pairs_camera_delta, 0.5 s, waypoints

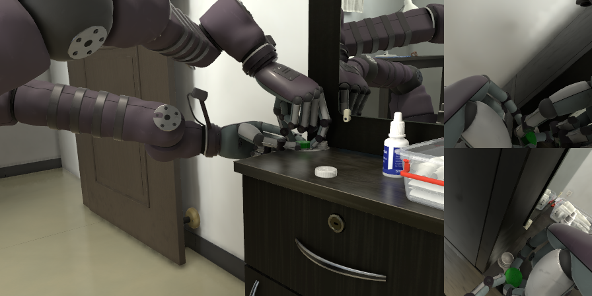R 146 -12 736, 17 91 38, 80 10 -59, 11, tips 14 23 139, 17 61 140, 7 38 65, -9 36 57, -23 36 51. L 141 -10 751, 88 20 -43, -47 20 -86, 16, tips 15 -12 140, 17 -51 137, 7 -37 66, -10 -36 58, -23 -35 52. Camera 789, -4 -98 -21

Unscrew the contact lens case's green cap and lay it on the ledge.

R: position x=-2 y=+1 z=+2 rotation rx=-0.1 ry=-0.9 rz=-0.1 grip=-11 thumb thumb_x=-2 thumb_y=+20 thumb_z=-5 index index_x=+1 index_y=-22 index_z=-8 middle middle_x=+0 middle_y=+0 middle_z=+0 ring ring_x=+0 ring_y=+0 ring_z=+0 little little_x=+0 little_y=-1 little_z=+1 | L: position x=-1 y=+1 z=-1 rotation rx=+0.1 ry=+0.5 rz=-0.1 grip=-16 thumb thumb_x=+2 thumb_y=-34 thumb_z=-6 index index_x=+1 index_y=+12 index_z=-6 middle middle_x=+0 middle_y=+2 middle_z=+5 ring ring_x=+1 ring_y=+2 ring_z=+4 little little_x=+1 little_y=+1 little_z=+3
